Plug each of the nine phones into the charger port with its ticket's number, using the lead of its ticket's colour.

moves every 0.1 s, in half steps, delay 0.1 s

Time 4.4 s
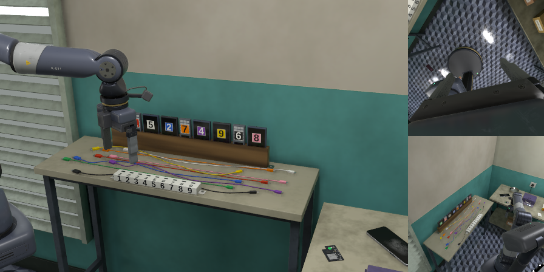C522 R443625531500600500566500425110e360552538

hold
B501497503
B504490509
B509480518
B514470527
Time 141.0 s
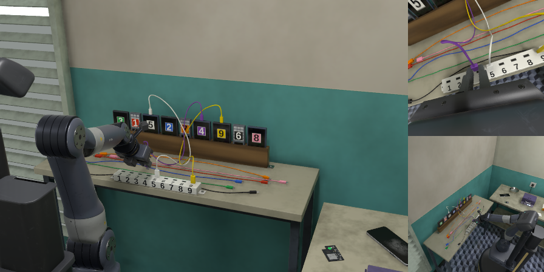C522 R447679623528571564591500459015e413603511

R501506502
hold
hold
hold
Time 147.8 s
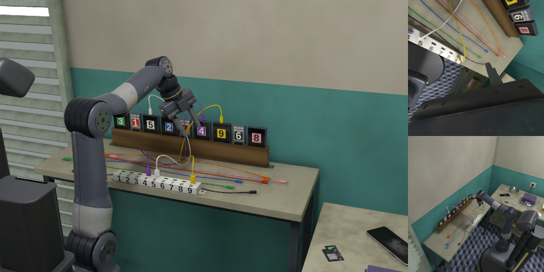C522 R490644615543590504574463556046e425602541

R549522491474482488500
R547526492471482487500
R547532492471482487500
R542540493472482489500
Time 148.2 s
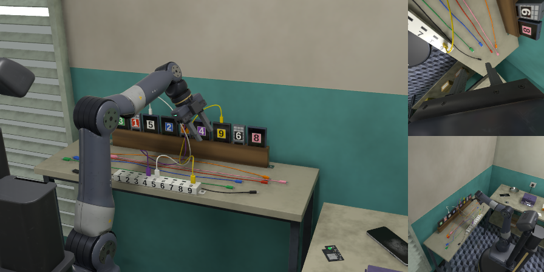C522 R499648614549587493563470571046e428603545

R540548492472482489500
R535552492472482489500
R529564494470482490500
R522574498471484492500
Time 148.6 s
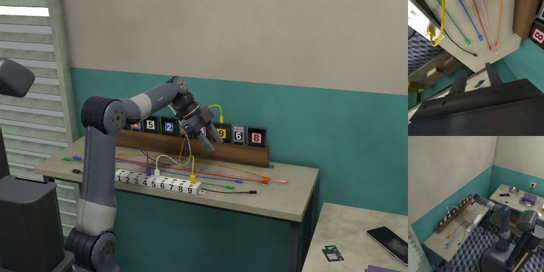C522 R509660612559578481549484586046e432606552

R513580499475486494500
R506578499479486496500
R501558497486490497500
R499534498492496498500
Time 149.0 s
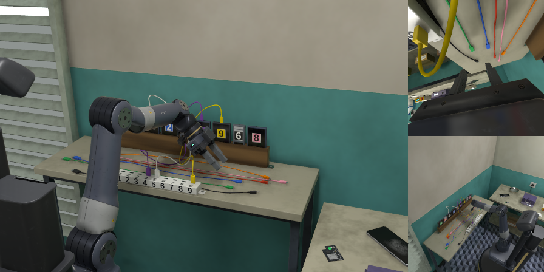C522 R512675612564572474540497592046e434608557

R499516498497498499500
hold
R501498497
hold
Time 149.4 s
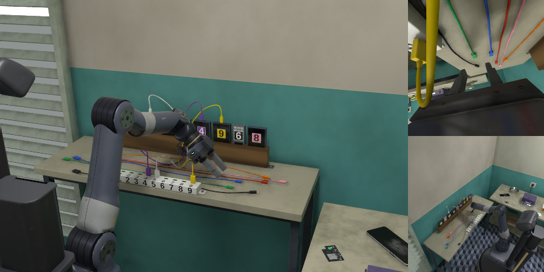C522 R512680612566571473538500593046e435609559

hold
hold
hold
R499498498
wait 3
R507508496500498500472
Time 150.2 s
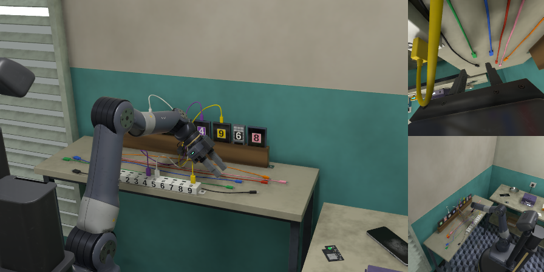C522 R512680612565571473538500593046e435608559

R514520492
R523532488500494500500
R528540488500492500500
R522536489
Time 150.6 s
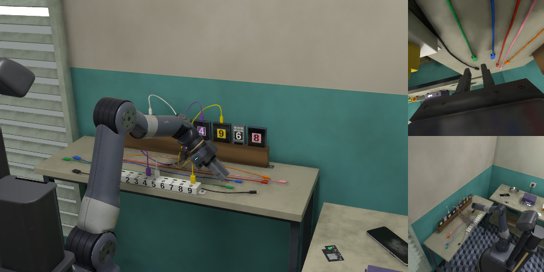C522 R516687610566571476534500594018e437609560

R510526494500498500500
R503518498
R500516500
hold
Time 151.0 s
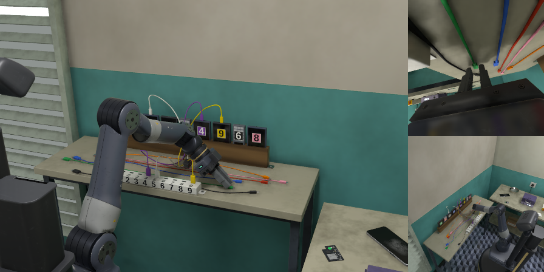C522 R518692610567571476533500594018e439610561

hold
R501500497500500500482
hold
hold
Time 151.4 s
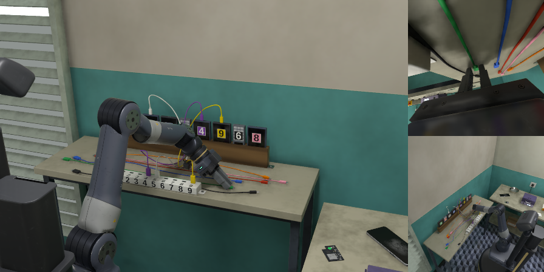C522 R518692610567571476533500594013e439610561

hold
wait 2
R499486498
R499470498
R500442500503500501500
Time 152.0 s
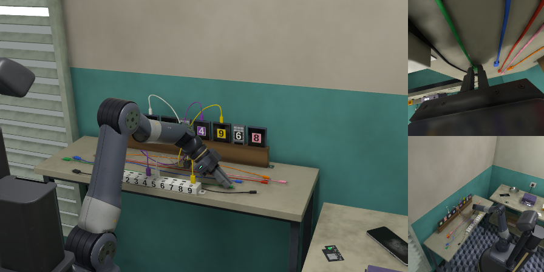C522 R518690609567571476533501594010e438610561

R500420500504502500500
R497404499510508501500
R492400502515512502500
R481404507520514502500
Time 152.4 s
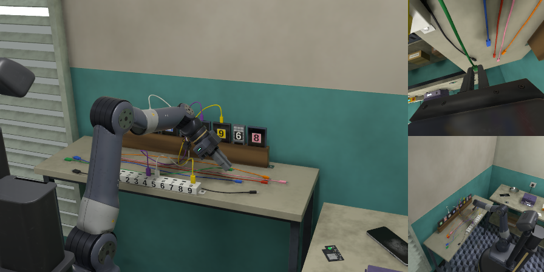C522 R517670610565573478538494592012e434607554

R470412512524518504500
R458426516527520507500
R453440522527520507500
R444452527527520507500
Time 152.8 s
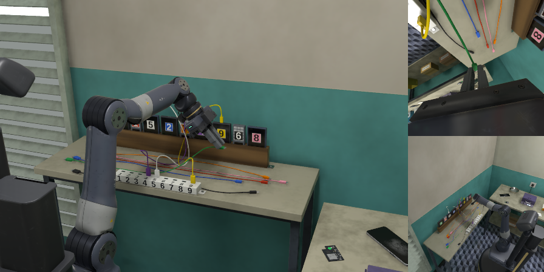C522 R508653613559579485551478583010e430605550

R439460530529520508500
R434466534527520509500
R431470537527522509500
R426472540528522511500
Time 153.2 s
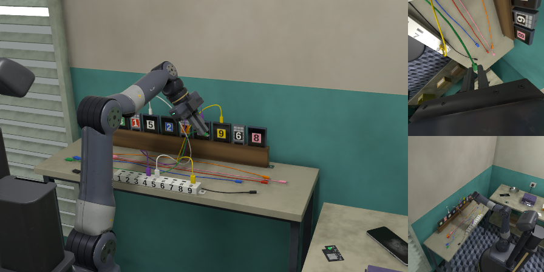C522 R493645621552585493565466568010e427604549

R424476544527520514500
R423480547524520513500
R423484550524520513500
R422486552527520514500
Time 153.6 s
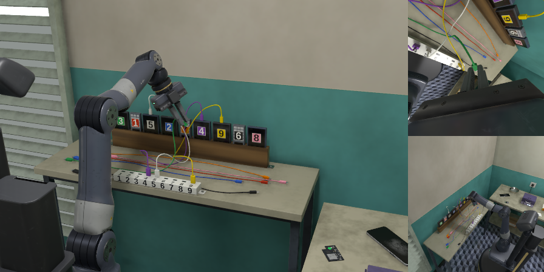C522 R478641630545590502576461551010e426604551

R423486554526520515500
R422488557526520515500
R422492560527520517500
R422494560527520517500
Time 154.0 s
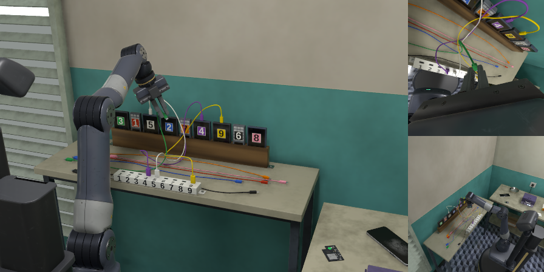C522 R459638644535593515588462528010e423606556

R423496561527520517500
R426498564527518517500
R427500568527518517500
R430500569527518517500
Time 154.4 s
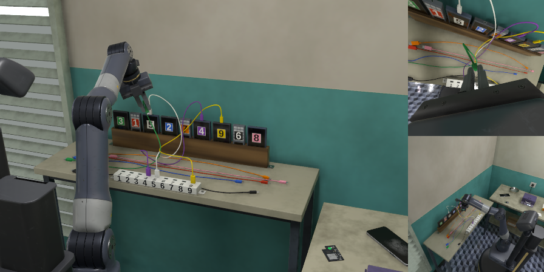C522 R444638657527592527595469510010e421607560

R431504568527518517500
R432506572528518516500
R437510574527516514500
R441512576527518514500
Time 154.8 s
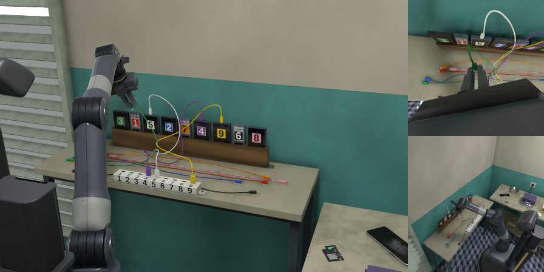C522 R429639673522588542598480492010e417610567

R445514578529518513500
R449520581531518512500
R455524584530518510500
R468526578527518507500
